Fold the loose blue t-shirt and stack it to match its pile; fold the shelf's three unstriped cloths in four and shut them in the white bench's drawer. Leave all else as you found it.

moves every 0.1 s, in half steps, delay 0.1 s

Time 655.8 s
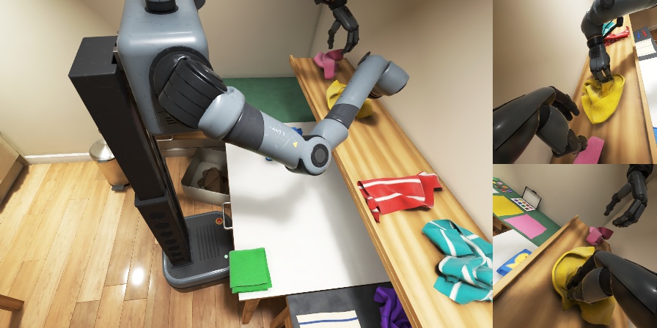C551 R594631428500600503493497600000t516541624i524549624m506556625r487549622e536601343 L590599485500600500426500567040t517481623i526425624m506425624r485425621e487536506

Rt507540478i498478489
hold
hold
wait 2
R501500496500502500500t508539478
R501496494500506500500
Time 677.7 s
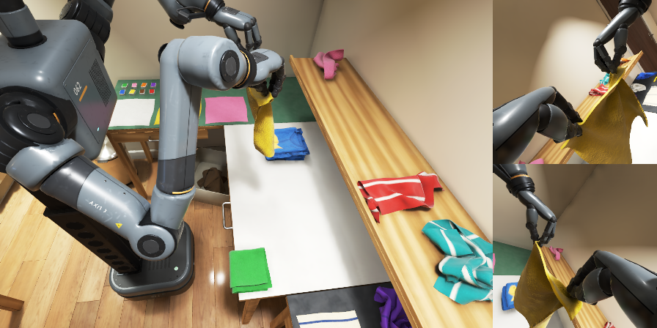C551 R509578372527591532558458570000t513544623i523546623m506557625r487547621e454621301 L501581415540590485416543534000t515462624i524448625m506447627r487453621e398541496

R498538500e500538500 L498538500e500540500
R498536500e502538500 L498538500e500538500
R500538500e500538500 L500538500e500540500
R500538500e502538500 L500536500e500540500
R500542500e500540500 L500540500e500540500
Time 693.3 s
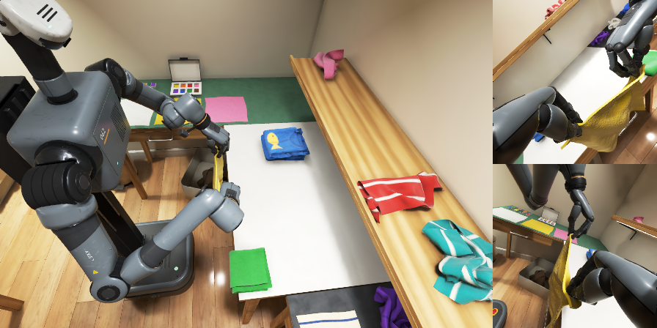C551 R482681360481596522524483596000t512545623i523545623m506557625r487547621e414674292 L476670405495600501401495511000t515462624i524449625m506447627r487453621e410666472

hold
hold
hold
hold
hold
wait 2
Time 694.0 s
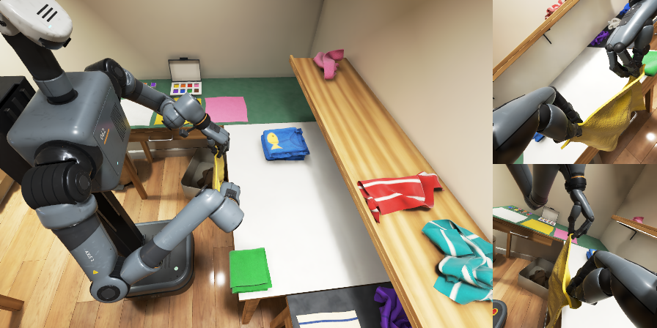C551 R482681360481596522524483596000t512545623i523545623m506557625r487547621e414674292 L476670404495600501401495511000t515462624i524449625m506447627r487453621e410666472

R508500501 L510500501500500498500
R518500502500502498500 L522500503501500494500
R526500503 L530500504499500492500
R528500504498502498500 L534502505499500492500
R527500506499502496500 L538502505499500492500
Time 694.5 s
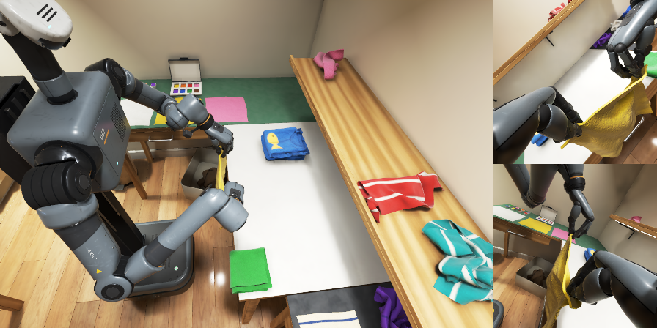C551 R487681360482596522525483595000t512545623i523545623m506557625r487547621e418674293 L482670405500600501401500511000t515462624i524449625m506447627r487453621e411666472

R530500504499504496500 L538502505497500490500
R532502504499504496500 L540502505498500488500
R534502505 L542504506498500488500
R536504505501502496500 L544506506498500488500
R538504505499504494500 L546508506498500488500
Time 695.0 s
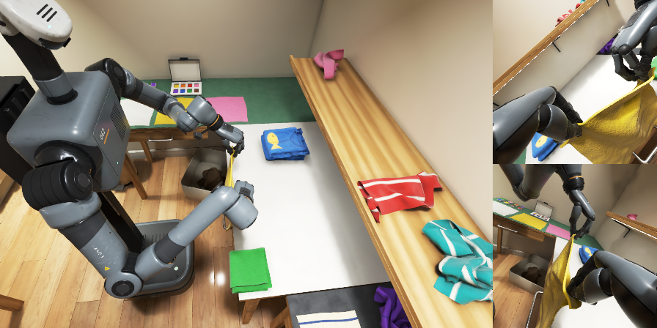C551 R496682362486597522527483595000t512545623i523545623m506557625r487547621e424672294 L494671407510599499401510511000t515461624i524449625m506447627r487453621e412665473

R538504505499504496500 L548510506499500490500
R538506505499504496500 L546512506499500494500e514492502
R540512505 L548516506499500494500
R540516505500502498500 L550522507499500494500
R538518505501504496500 L548526506499500494500
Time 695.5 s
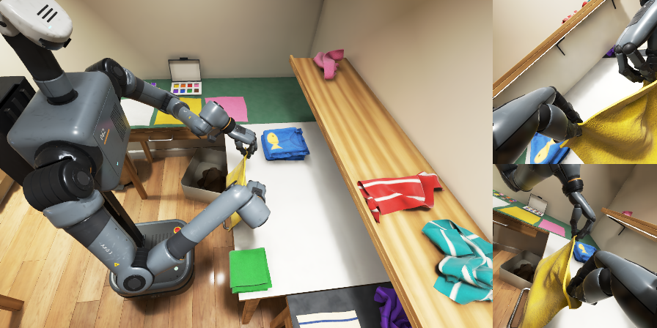C551 R507685363489597521529483594000t512545623i523545623m506557625r487547621e431671297 L508675409517599498402517511000t515461624i524449625m506447627r487453621e415663472

R538520503499504496500 L546528506
R534522503498504498500 L542528506499500496500
R534520505 L542528506499500496500
R532522504500502498500 L540530505
R530522504500504498500 L538530505
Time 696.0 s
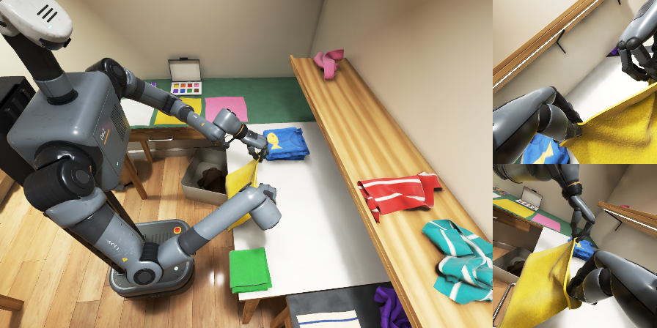C551 R517691364492597521531482593000t512545623i523545623m506557625r487547621e436669301 L520684410519598498402519511000t515461624i524449625m506447627r487453621e418664470

R528524504 L536530505500500500500
R528522504 L534530505
R526522503500502498500 L532530504500500500500
R522522503 L528528504500500502500
R520522503500502500500 L524528503
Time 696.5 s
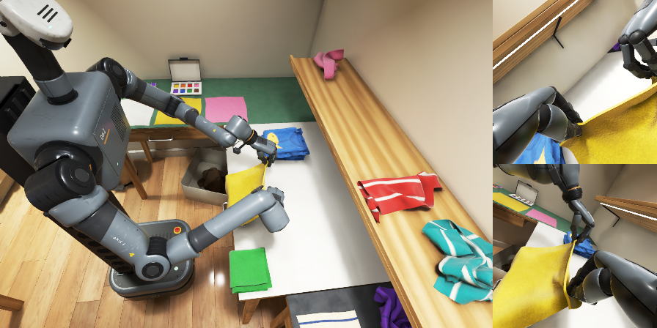C551 R525697365493597521533482593000t512545623i523545623m506557625r487547621e440668304 L529692412518598498402518511000t515461624i524449625m506447627r487453621e422663466

R518520502 L522526503500498500500
R516518502 L520524503
R512516502500502500500 L516520502500500500500
R506508501 L508510501
hold
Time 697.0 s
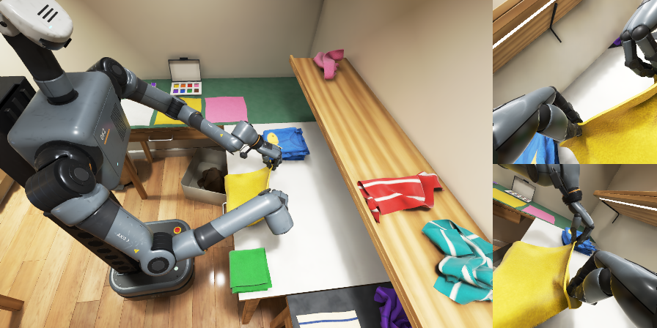C551 R529702366492597521534482592000t512545623i523545623m506557625r487547621e442666306 L534698412517599498402517511000t515461624i524449625m506447627r487453621e425663463

R498500500498500498500 L498500500
hold
hold
hold
R506504501 L506506503502500502500
